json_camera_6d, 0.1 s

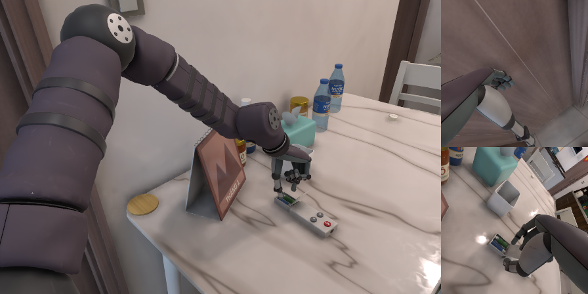R 175 114 851, 9 93 37, 76 -30 58, 19, tips 15 18 139, 15 69 142, 7 35 80, -9 32 70, -22 32 63. L -565 79 546, 5 86 51, 57 39 -72, 114, tips 15 24 137, 21 -109 141, 4 -109 141, -13 -110 136, -28 -111 118. Camera 610, -5 -86 -51
{"right": {"position": [0.175, 0.114, 0.851], "rotation": [-0.646, -0.228, 0.728, 0.758, -0.298, 0.579], "gripper": 0.019, "thumb": [0.015, 0.018, 0.139], "index": [0.015, 0.069, 0.142], "middle": [0.007, 0.035, 0.080], "ring": [-0.009, 0.032, 0.070], "little": [-0.022, 0.032, 0.063]}, "left": {"position": [-0.565, 0.079, 0.546], "rotation": [0.819, -0.327, 0.471, 0.571, 0.391, -0.722], "gripper": 0.114, "thumb": [0.015, 0.024, 0.137], "index": [0.021, -0.109, 0.141], "middle": [0.004, -0.109, 0.141], "ring": [-0.013, -0.110, 0.136], "little": [-0.028, -0.111, 0.118]}}

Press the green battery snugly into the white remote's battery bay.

{"right": {"position": [0.174, 0.097, 0.842], "rotation": [-0.646, -0.227, 0.729, 0.758, -0.296, 0.581], "gripper": 0.017, "thumb": [0.015, 0.019, 0.140], "index": [0.015, 0.066, 0.141], "middle": [0.007, 0.035, 0.079], "ring": [-0.009, 0.032, 0.070], "little": [-0.022, 0.032, 0.062]}, "left": {"position": [-0.565, 0.079, 0.547], "rotation": [0.819, -0.327, 0.471, 0.571, 0.392, -0.722], "gripper": 0.114, "thumb": [0.015, 0.024, 0.137], "index": [0.021, -0.109, 0.141], "middle": [0.004, -0.109, 0.141], "ring": [-0.013, -0.110, 0.136], "little": [-0.028, -0.111, 0.118]}}
